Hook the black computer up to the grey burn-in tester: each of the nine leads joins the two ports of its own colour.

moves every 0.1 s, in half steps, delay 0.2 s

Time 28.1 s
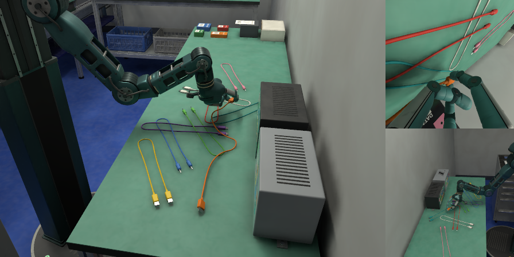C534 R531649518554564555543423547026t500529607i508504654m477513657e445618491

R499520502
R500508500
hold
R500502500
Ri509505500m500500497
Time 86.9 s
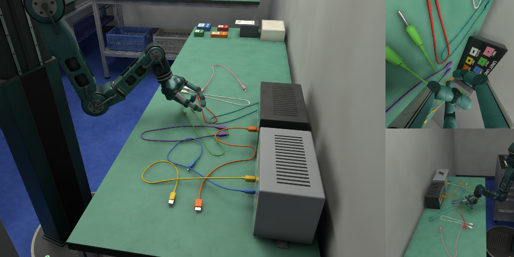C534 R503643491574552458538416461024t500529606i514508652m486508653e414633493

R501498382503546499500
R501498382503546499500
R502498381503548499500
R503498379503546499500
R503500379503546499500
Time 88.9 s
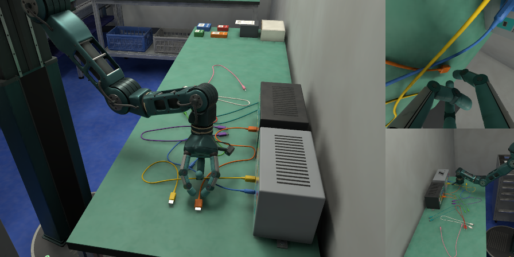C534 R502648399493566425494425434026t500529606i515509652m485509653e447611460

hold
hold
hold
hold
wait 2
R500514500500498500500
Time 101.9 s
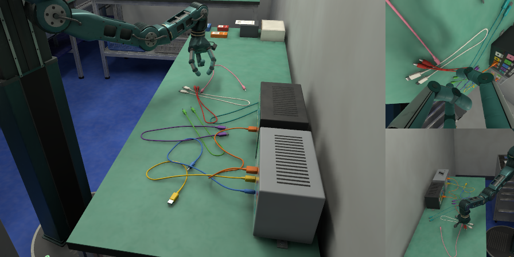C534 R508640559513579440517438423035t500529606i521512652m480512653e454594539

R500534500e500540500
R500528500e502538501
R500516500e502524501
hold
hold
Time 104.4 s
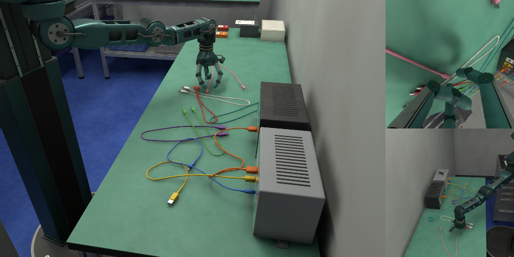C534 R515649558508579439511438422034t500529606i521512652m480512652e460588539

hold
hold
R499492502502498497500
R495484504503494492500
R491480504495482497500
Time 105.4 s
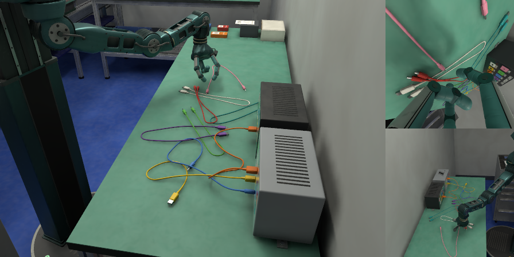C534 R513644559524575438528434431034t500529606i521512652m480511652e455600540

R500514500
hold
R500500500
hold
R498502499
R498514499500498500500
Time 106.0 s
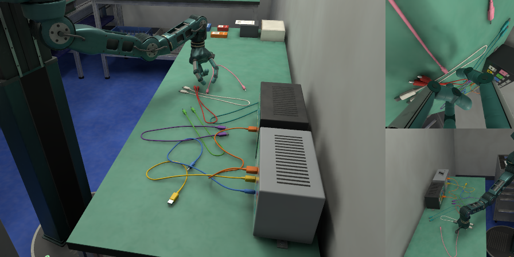C534 R513647560526574438529433432034t500529606i521512652m480511652e454602540

R498528499500496500500
R498532499
R498530499500498500500
R500522500
R500512500
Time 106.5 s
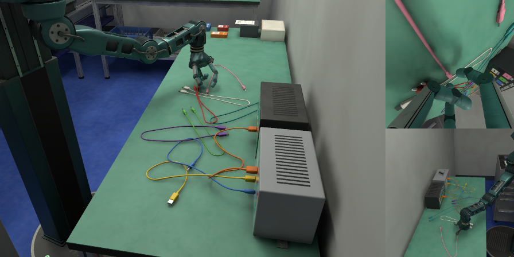C534 R513654559527574439530433432034t500529606i521512652m480511652e453605539

R500504500
hold
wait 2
Ri491495500m509495500
Ri488493499m512493499
Ri488493499m512493499
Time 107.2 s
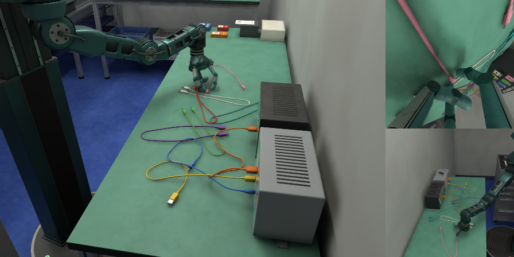C534 R513655559527574439530433432034t500529606i521512652m480511652e453605539

Ri487492497m512493497
Ri486492495m515492495
Ri484491493m516491493
hold
R501504498
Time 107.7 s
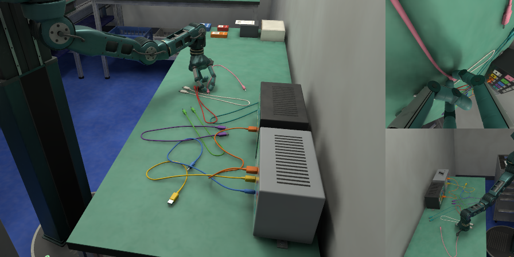C534 R513655559527574439530433432021t500529606i512507654m488507654e453605539

hold
hold
R502500508
R503496518
R503496525
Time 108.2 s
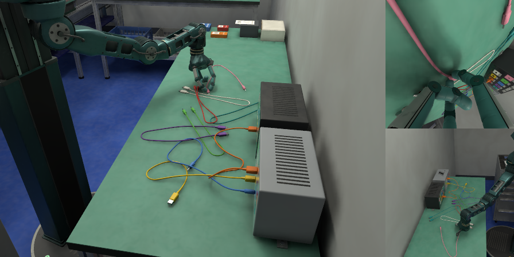C534 R513655560527574439530433432021t500529606i511506654m488507655e453604540

R502496523
R501496513
hold
hold
hold
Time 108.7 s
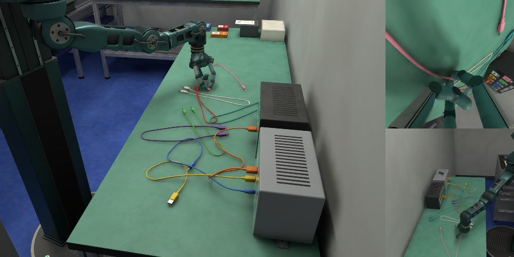C534 R513654564527574439530433432020t500529606i510506654m488507655e454596543

hold
Re500512500
R500498500e500524500
Re500530500
R500498500e500530500
Re500528500
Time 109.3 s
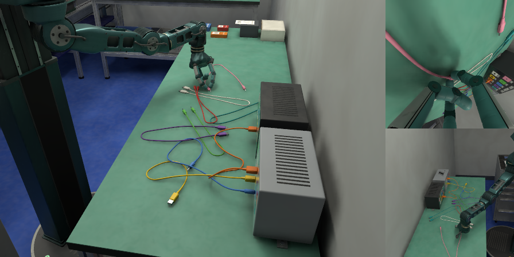C534 R513654564527574439530433432020t500529606i510506654m488507655e454600543

Re502522501
R500500500
Re500508500
hold
hold
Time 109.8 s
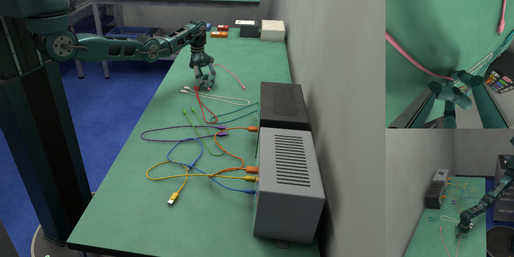C534 R513654565527574439530433432020t500529606i510506654m488507655e454605543

hold
hold
R500488507
R501476513
R501480510
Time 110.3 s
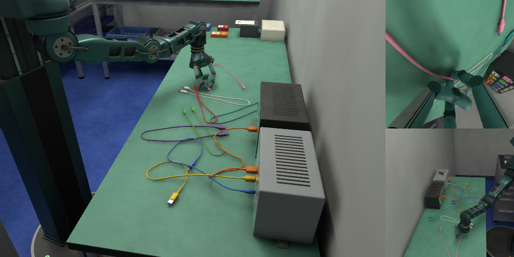C534 R513653565527574439530433432020t500529606i510506654m488507655e455604544

hold
hold
hold
R500498500
R500488500e500484500
R500472500e500470500
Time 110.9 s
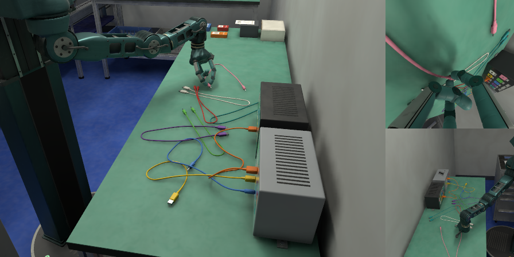C534 R513651566527574439530433432020t500529606i510506654m488507655e455601545

R500460500e500462500
R498452499e500460500
R500450500e500456500
R500456500e500458500
R500460500e500460500
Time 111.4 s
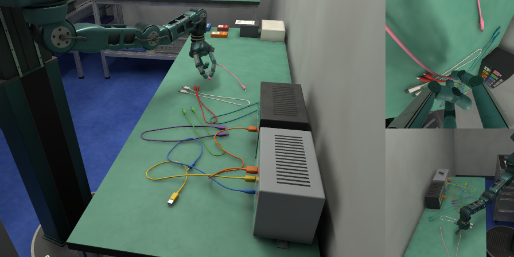C534 R514640566527574439530433432020t500529606i510506654m488507655e455591545

R500460500e500462500
R500464500e500464500
R500466500e500466500
R498468499e500468500
R498464499e500464500
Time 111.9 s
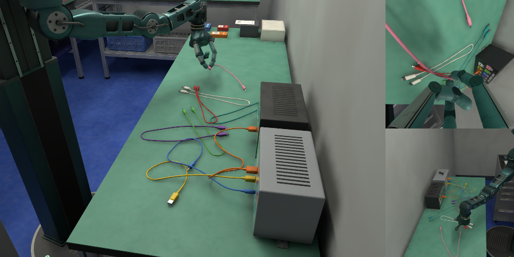C534 R514629567527574439530433432020t500529606i510506654m488507655e455580545

R500460500e500458500
R500460500e500458500
R500460500e500460500
R500468500e500464500
R500478500e500468500
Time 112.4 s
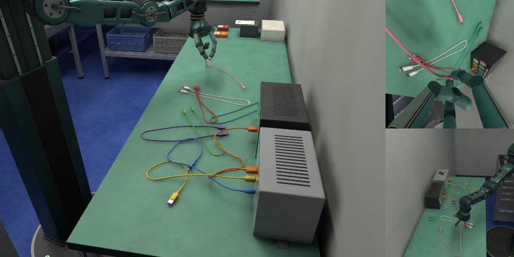C534 R513618566527574439530433432020t500529606i510506654m488507655e455569545

Re498484499
hold
hold
hold
R501498498501500498500
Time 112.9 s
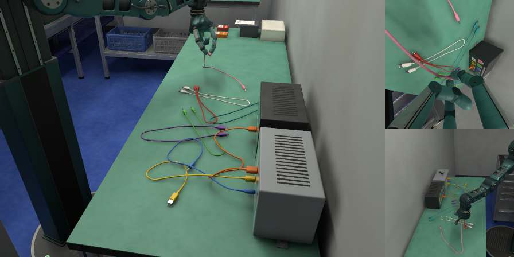C534 R513616566527574439530433432020t500529606i510506654m488507655e455565545

R501498491504500493500
R499498483509500486500
R498498477510500480500
R498500470513500472500
R497500467517498466500
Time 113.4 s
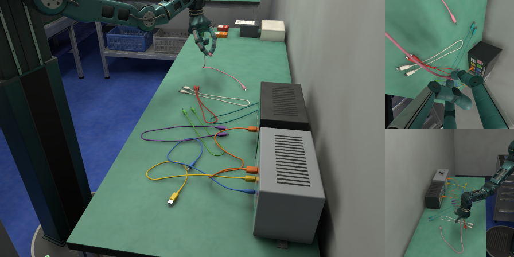C534 R514616564534575443524434428020t500529606i510506654m488507655e452580541

R497500448513494464500
R498500416506486464500
R500502391498480466500
R501502375485474474500
R500504368476470482500
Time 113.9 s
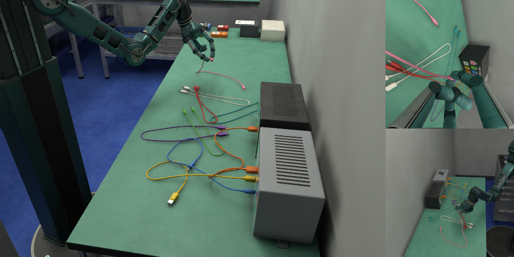C534 R514616545563564455511436424020t500529606i510506654m488507655e439608524

R503506365470468488500
R504506366466468490500
R505508364467468493500
R504510363467468496500
R504512363466466498500
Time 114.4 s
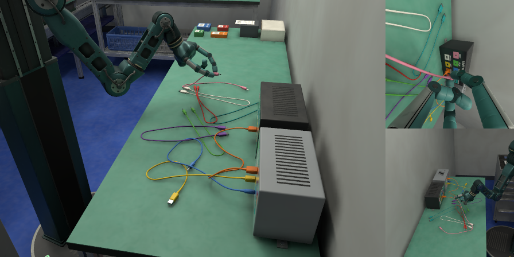C534 R515617512580546462522418446020t500529606i510506654m488507655e430621506

R506514362465466499500
R508516363466468502500
R507522365468468506500
R507528365472468511500
R507532365474468515500
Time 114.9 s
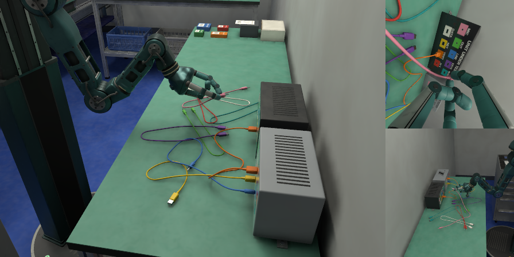C534 R517622471591536479534407486020t500529606i510506654m488507655e420626485

R509540369477468518500
R511550374482470524500
R516556380491476530500
R522558391499480535500
R527548415509488539500
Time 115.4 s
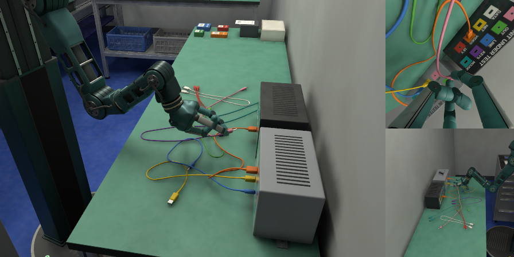C534 R520635436586552498551415514020t500529606i510506654m488507655e429621468

R529536443515496540500
R529524466512500529500
R525516483505502518500
R513508494502502508500
hold
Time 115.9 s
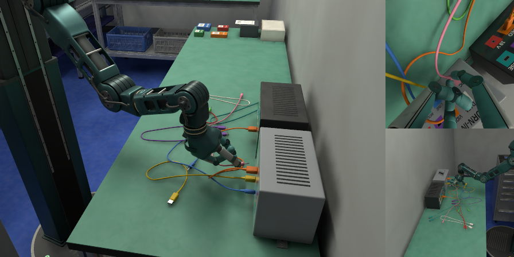C534 R527645421567573509573432510020t500529606i510506654m488507655e446603453

R500500500
hold
hold
R501500503501508503500
R501500506500514504500
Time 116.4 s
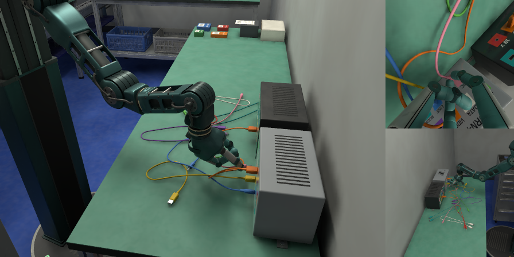C534 R527645421567574509573433510020t500529606i510506654m488507655e447602453

R501498506500516504500
R502498504501518503500
R504500505501518503500
R502500504501516503500
R501500503501510503500
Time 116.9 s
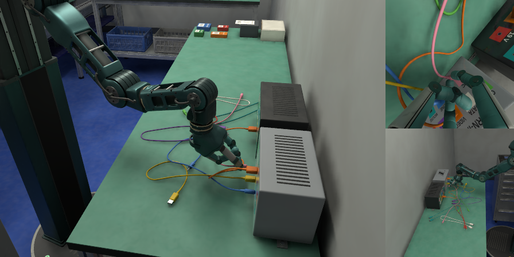C534 R528645421565576499576435498020t500529606i510506654m488507655e448602455

hold
hold
hold
R504498498
R508498498
R508498498500502500500
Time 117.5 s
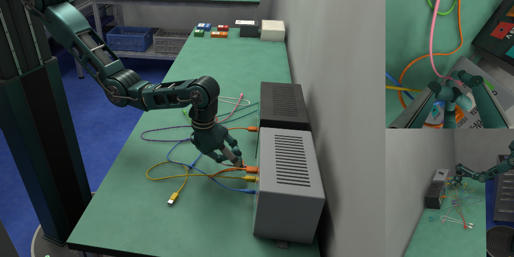C534 R528645422564577496577436494020t500529606i510506654m488507655e449602456

R508498498
R508498498
R510500499
R510500499
R511498497
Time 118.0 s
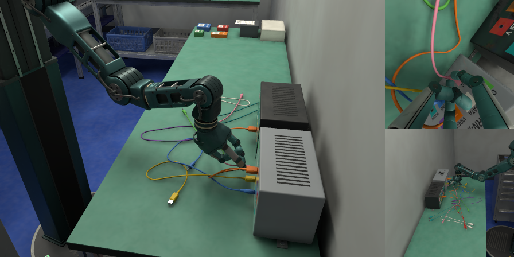C534 R530645421564577495577436494020t500529606i510506654m488507655e451600455

hold
hold
hold
hold
R513502499
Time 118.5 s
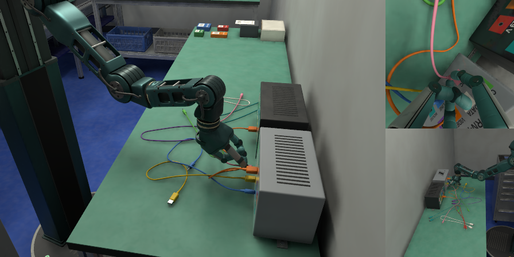C534 R531644421563577495577436494020t500529606i510506654m488507655e452599455

R518502497
R521500497
R523500498
R525500497
R528502496
